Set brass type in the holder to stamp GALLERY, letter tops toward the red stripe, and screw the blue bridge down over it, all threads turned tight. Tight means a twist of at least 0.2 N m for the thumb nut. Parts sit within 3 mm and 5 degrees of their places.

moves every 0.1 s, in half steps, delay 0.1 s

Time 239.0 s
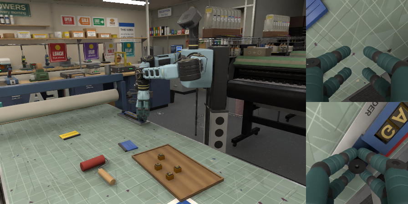C515 R479622590500600500527500596000t519493632i519508632m481511632r481490632e490538661 L485597540500600500510500600017t518516631i519483631m481484631r481516631e538532487

R501500503500530500500t500519489i500471481m500468480r500531480
R501498503500558500500t500518489i500472481m500470480r500530480e500496496
R498498504500592500500t500519489i500471481m500471480r500529480
R498496504500620500500m500474482
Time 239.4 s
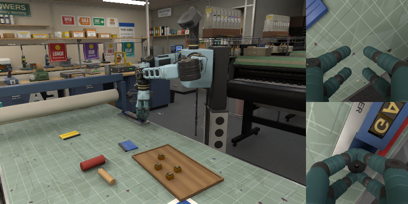C515 R479623590500600500547500588000t519497629i519504629m481503629r481497629e490539661 L485597540500600500510500600017t518516631i519483631m481484631r481516631e538532487

R499498502500636500500r500526482e500500496
R497498501500640500500
R496498503500642500500m500471480
R498498504500642500500t499518489e500498500
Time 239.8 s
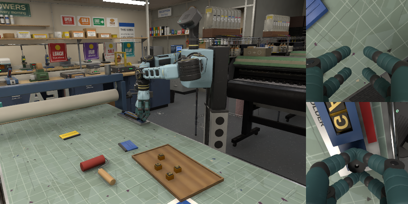C515 R479623590500600500595500530000t520496630i519503629m481507631r481502627e490538660 L485597540500600500510500600017t518516631i519483631m481484631r481516631e538532487

R500498504500644500500m500467478r500519486
R500496504499644502500m500465477
R498496504500644500500i500477483e500498496
R498496504500644500500
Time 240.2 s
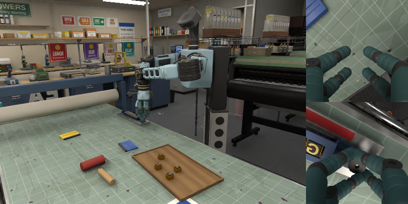C515 R479623590500600500587500451000t520491631i519500628m481513633r481506625e490538660 L485597540500600500510500600017t518516631i519483631m481484631r481516631e538532487

R501498503500644500500t499524487r500514489
R502502501500644500500e501502498
R502502501500644500500i500480485m500460475
R502504501500644500500i500477483
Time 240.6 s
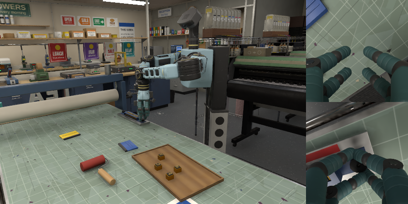C515 R479622590500600500521500402000t519491631i519500628m481514633r481508623e490538660 L485597541500600500510500600017t518516631i519483631m481484631r481516631e538531487

R500502500500642500500r500512492e501500498
R500504500500642500500t499521489i500482487m500464479r500509494
R499502502499642502500t499514493i500490493m500474486r500503498
R501502503499642502500t499508497i500501500m500483493r500493504e500500500
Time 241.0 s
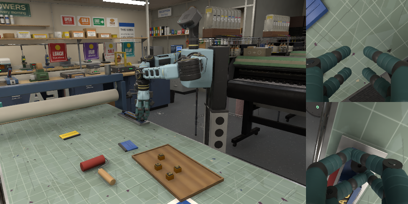C515 R479622590500600500442500419000t519490632i519498627m481513633r481507623e490538660 L485597540500600500510500600017t518516631i519483631m481484631r481516631e538531487

R499502502497642501500t500504498i500507502m500493497r500488505
R498502504498642499500t500503499i500507502e499498497
R496502503500642500500m500494498
R495502504500642500500m500495498r500495501
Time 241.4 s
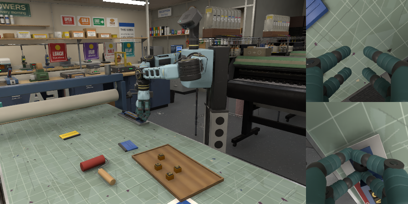C515 R480622590500600500401500488000t519488632i519498625m481510632r481498627e490538660 L485597540500600500510500600017t518516631i519483631m481484631r481516631e538532487

R494502506500642500500t500504498r500498500e500502500
R495502509500616500500i500509504e500498500
R494500511500572500500i500510504e500496500
Rr500501500e500498500
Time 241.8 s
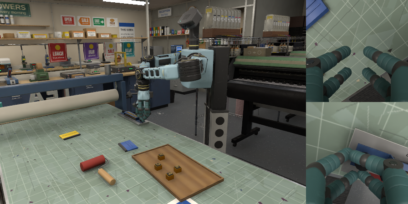C515 R480622589501600500420501560000t519487632i519496624m481508631r481494628e490538660 L485597540500600500510500600017t518516631i519483631m481484631r481516631e538532487

R493500512501510503500t500505499i500512505m500497499
hold
Rt500504499
Rr500502500
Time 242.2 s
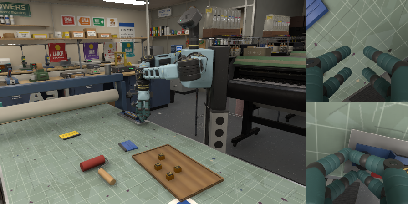C515 R479622589500600500425500566000t519487632i519496623m481507631r481494628e490538660 L485597540500600500510500600017t518516631i519483631m481484631r481516631e537531487

hold
R495500509500498500500t500501499i500515505m500499500r500499500
R496500507500492500500t500496500i500521506m500505501r500494501
R496498507500458500500t500492500i500524506m500510501r500490501
R496498507500416500500t500492500i500526507r500490501
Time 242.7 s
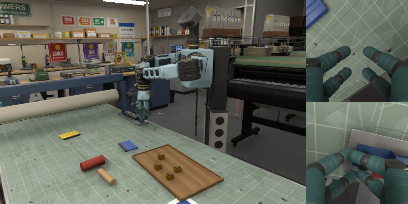C515 R479622589500600500424500565000t519486632i519497623m481508631r481492629e490538660 L485597540500600500510500600017t518516631i519483631m481484631r481516631e537531487

R496498507500384500500t500496500i500527509r500494501
R496498507500370500500i500526509e500498500
R497502505500366500500t500502500i500524509m500503500r500499501e500500496
R495504504502364501500i500522508
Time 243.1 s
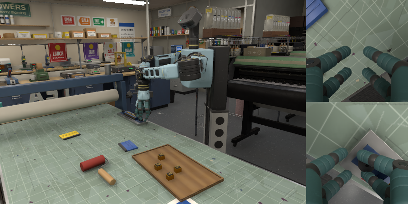C515 R479622590500600499401500514014t519479632i519509626m481512631r481484630e490538661 L485597541500600500510500600017t518516631i519483631m481484631r481516631e537531487

R496506500500364500500t500502499i500520507m500509501
R496504495500364500500t500502499m500512502e501502498
R499500493500364500500i500498500m500517504r500501500
R502498492500364500500i500489498m500521507
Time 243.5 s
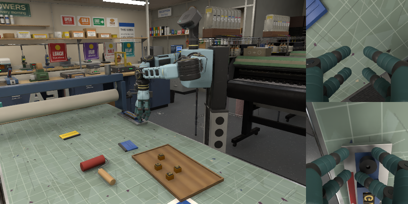C515 R479622592500600500420500440032t519482631i519530634m481503625r481483631e490538661 L484597541500600500510500600017t518516631i519483631m481484631r481516631e538532487

R503498490500364500500i500487497m500526508e501500494
R505498487498362499500t500501500i500490497m500529509e501498494
R505498487498362499500i500494498m500534510e501498494
R505500487500362500500m500538511e501504494
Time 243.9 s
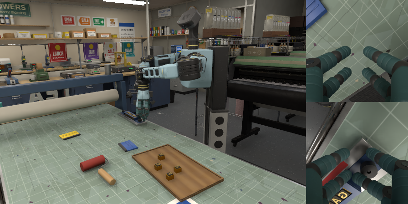C515 R478622592500600500486500401021t519483631i519519632m481499623r481485630e490538661 L485597541500600500510500600017t518516631i519483631m481484631r481516631e538532487

R508500486500362500500m500544511r500496502e501504494
R509504487501360498500m500548511e502506492
R508508490501360498500m500551510e502506496
R507512495502362496500m500549508r500502500e502508496
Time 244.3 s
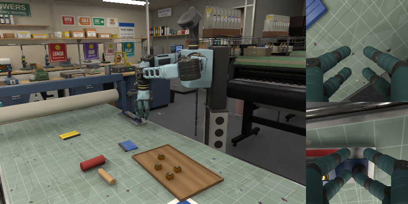C515 R478621591499600500561501420017t519483631i519517631m481505625r481482631e490537661 L485597541500600500510500600017t518516631i519483631m481484631r481516631e538532486

R509514496502362496500m500546506e502510496
R508510493501362498500m500503501r500511498e502508496
R509502496501362498500m500476498r500516496e501504498
R511500497501362498500m500469498r500521495e501502494
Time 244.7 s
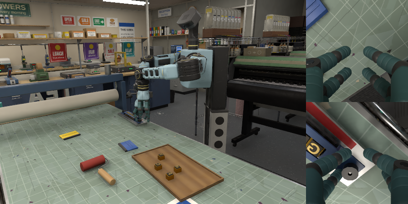C515 R477622591499600500599501488015t519485631i519517631m481548634r481470634e490538660 L484597540500600500510500600017t518516631i519483631m481484631r481516631e538532486

R512498500501362498500m500478497r500524494e501502498
R511498501501364498500r500525493e501502498
R507498504498364499500t499501500i500499500r500514495e499502497
R507498499498368499500t499504499i500493498m500492497
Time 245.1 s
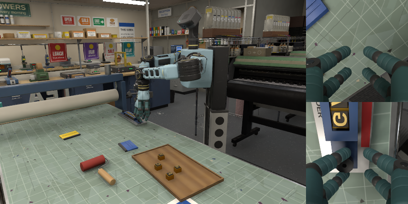C515 R478622590500600501578500562016t520484631i519517631m481518632r481484631e490538660 L485597540500600500510500600017t518516631i519483631m481484631r481516631e538532486

R508498493498402499500t499498501i500499500m500499500r500494502
R513500489500444500500i500501500r500493503
Rt498491503
Rt496489503
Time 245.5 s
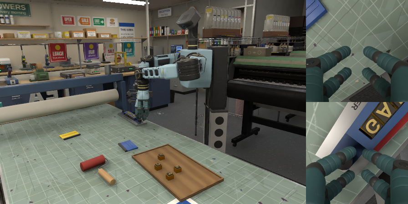C515 R477622592500600500531500595008t522492629i519516631m481515631r481487630e490538661 L484597541500600500510500600017t518516631i519483631m481484631r481516631e538532487

Rt495487504
R513498489t495485504i500500501
R513494489t494483504
R513486489t493482504
R511476488t493481504
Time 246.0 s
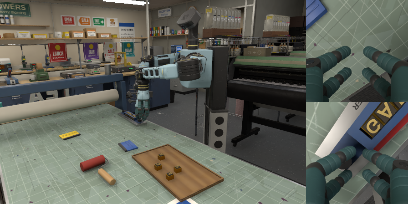C515 R477622592499600501531500595008t522491629i519515631m481516631r481484631e490538661 L484597541500600500510500600017t518516631i519483631m481484631r481516631e538532486

R510466485t493480503i500502500
R503464479498496499500t492480503
R492470473496502498500t492480503i500506501
R486480472497506501500t493481503i500504500
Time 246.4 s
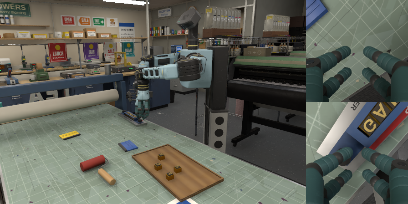C515 R478618590501600500532500595020t518479632i519515631m481516631r481484631e490537661 L485597541500600500510500600017t518516631i519483631m481484631r481516631e538532486

R481496480498508499500t501505499i500501500
R485500490498508499500t503513499i500499500
R492500498t503513498
Rt502508499
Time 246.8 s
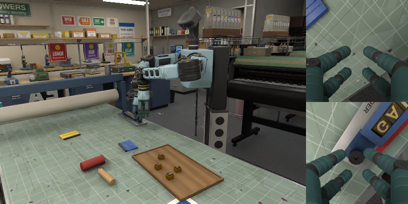C515 R475617586502600500536500593022t517479632i519517631m481516631r481484631e490537658 L485597540500600500510500600017t518516631i519483631m481484631r481516631e538532486

hold
hold
R500500500501496503500
R498504499501494503500
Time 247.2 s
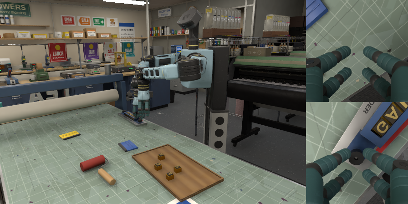C515 R475617587501600499537500593016t518484631i519516631m481516631r481484631e490537658 L485597540500600500510500600017t518516631i519483631m481484631r481516631e538532486

R497514501501494503500
R499524502501496503500
R501526503
R504522502
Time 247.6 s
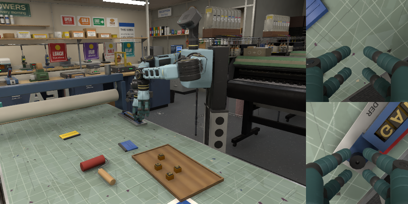C515 R474620586500600500534500594016t518484631i519516631m481516631r481484631e491538657 L485597540500600500510500600017t518516631i519483631m481484631r481516631e538532487

hold
hold
R502500501
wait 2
Rt500505500i500494500m500495500r500504500
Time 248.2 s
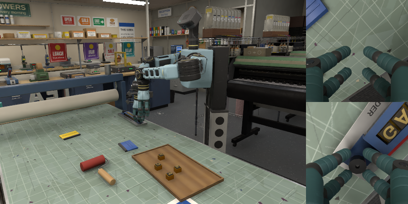C515 R474622586500600500534500594016t518484631i519516631m481516631r481484631e491540656 L485597540500600500510500600017t518516631i519483631m481484631r481516631e538532487

R501498503
Rt500505500i500494500m500494500r500505500
Rt500506500i500494500m500494500r500505500
Rt500505500i500494500m500499500r500505500
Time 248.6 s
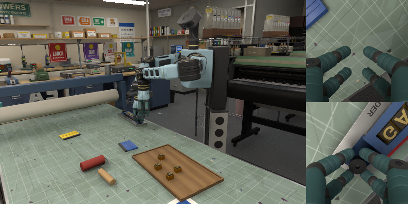C515 R474622586500600500534500594005t518489631i519511631m481512632r481488631e491540656 L485597540500600500510500600017t518516631i519483631m481484631r481516631e538532486

Rt500506500i500494500r500499500
R501500503t500502499i500495498m500493497r500505498
R503500504500504500500t500508495i500486492m500482492r500515493e500494496
R503500504500510500500t500510493i500482489m500478489r500519490
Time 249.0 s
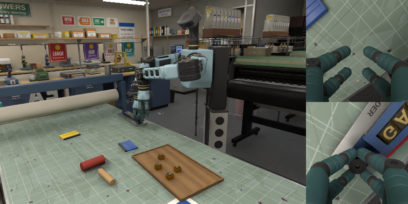C515 R474622586500600500534500594000t518493631i519506632m481511632r481489631e491540656 L485597540500600500510500600017t518516631i519483631m481484631r481516631e538532487

R501498503500522500500t500511493i500482489m500479489r500519490
R499498502500540500500t500514493i500479488m500478488r500520489
R499498502499574502500t500516492i500477485m500476486r500522487
R498498504499606502500t500518491i500474483m500476485r500522486e500498496
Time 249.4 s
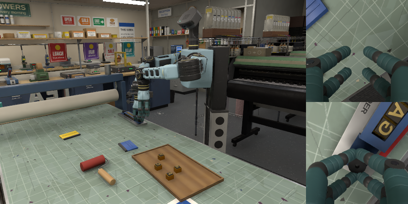C515 R474623586500600500548500588000t518494630i519504630m481504629r481497628e491539656 L485597540500600500510500600017t518516631i519483631m481484631r481516631e538532487

R498496504499628502500t500518490i500474482m500473482r500524484
R498496504499638502500t500519489i500475482m500472481
R500498504500640500500t500520488i500475482m500470480e500498496
R502498505499632502500m500469478r500520486
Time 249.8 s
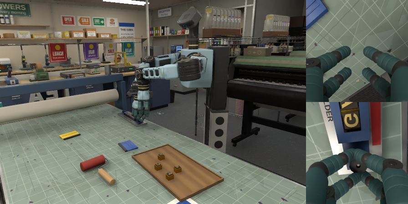C515 R474622586499600500594501534000t518493631i519500628m481509632r481503625e491539656 L485597540500600500510500600017t518516631i519483631m481484631r481516631e538531487

R503500504500594500500t500523487r500516488
R503502504500550500500i500479484m500466478
Rm500468479
hold
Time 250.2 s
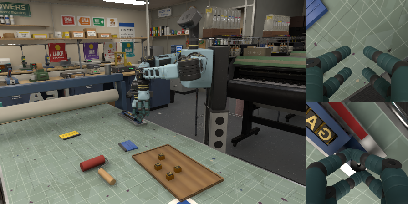C515 R474621587499600500599501484000t518490631i519498627m481509631r481503625e491538656 L485597541500600500510500600017t518516631i519483631m481484631r481516631e538532487

Rm500467478
Rm500467478r500516488
Rt500517491i500488491m500475485r500508494
Rt500503497i500505500m500493495r500492502
Rt500493500i500518503m500506499r500481505
Rt500492501i500519504m500508500r500480506
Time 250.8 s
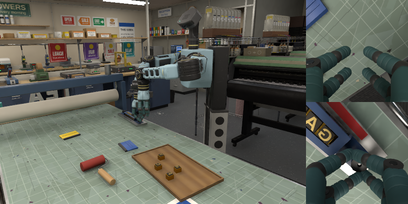C515 R474622587499600500599501483000t518489631i519500627m481511632r481501625e491538656 L485597540500600500510500600017t518516631i519483631m481484631r481516631e538532487

Rt500493501i500517504r500481506
Ri500513504m500506501r500490503
R504500502t500499500i500506502m500502500r500497501
Rt501500500i500501500
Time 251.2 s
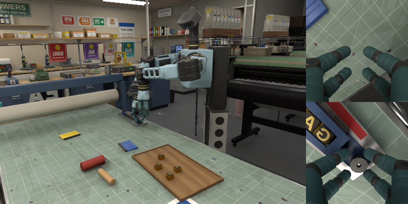C515 R474622586500600500599501483019t518482631i519518631m481518632r481482631e491539656 L485597540500600500510500600017t518516631i519483631m481484631r481516631e538532486

Rt500501500i500498500m500499500r500501500
hold
Rt500501500m500499500r500501500
Ri500499500
Ri500499500m500499500
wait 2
R504500502t500506500i500494500m500493500r500504501
hold
R505500503500504500500m500493499r500505500
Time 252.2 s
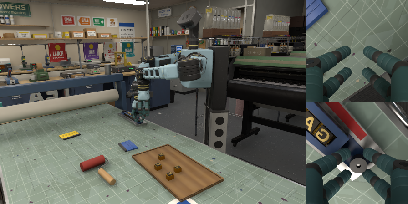C515 R474622586500600500599501483015t519484631i519516631m481516632r481484631e491539656 L485597540500600500510500600017t518516631i519483631m481484631r481516631e538532487

R503500504500510500500t500506500i500494500m500493500r500506500
R503500504500524500500t500506500i500494500m500494500r500506500
R501498503499538502500t500506500m500494500r500506500
R501498503499560502500i500495500m500495499r500506500
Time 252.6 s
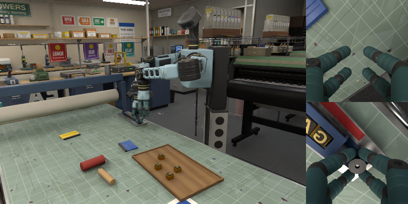C515 R474623587500600500597500478000t519492631i519509631m481509632r481490631e491539656 L485597540500600500510500600017t518516631i519483631m481484631r481516631e538532487

R501500503499578502500t500505498i500493497m500490496r500507497e500498496
R501500503498590499500t500513493i500481490m500477488r500518490
R501500503498590499500t500517491i500476486m500473485r500522487
R501498503500564500500t500519489i500473483m500469480r500526483
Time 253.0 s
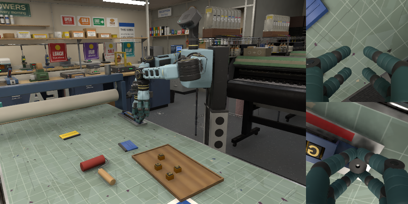C515 R474623586499600500580501441000t519496631i519504630m481507632r481495630e491539656 L485597540500600500510500600017t518516631i519483631m481484631r481516631e538532487

R503496504500534500500t500518490i500476485m500471482r500523486
Rt500520488i500473482m500468479r500525483
Rt500522487i500471479m500466476r500527481
hold
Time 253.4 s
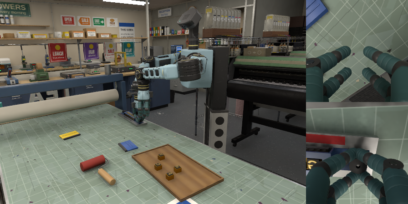C515 R474623587500600500561500420000t519495631i519504631m481507632r481497630e491539656 L485597540500600500510500600017t518516631i519483631m481484631r481516631e538532487

hold
hold
R502498501499546502500e501494498
R502498501499582502500
R502498501499580502500t499522487i500471480m500468478r500524483
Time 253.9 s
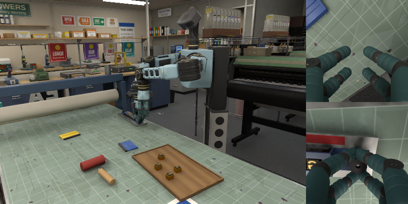C515 R474623587500600500557500418000t519495631i519504631m481506632r481499629e491539656 L485597540500600500510500600017t518516631i519483631m481484631r481516631e538532487

R501496503500546500500t499520488i500474482m500469479r500522484
Rr500520486
Rt499522487i500475482m500467477r500521485
Rt499523486i500473481m500465476r500522484
